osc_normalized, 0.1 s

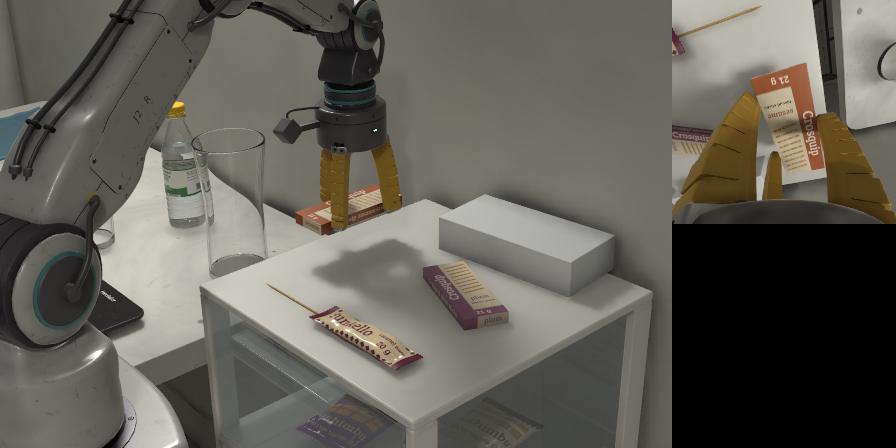R 546 146 60, 0 0 -100, 0 100 0, 73. Camera -206 -774 588, 56 72 -42, 78 -63 -4

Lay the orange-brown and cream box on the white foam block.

[0.015, -0.018, 0.029, 0.011, -0.007, -0.042, -0.37]
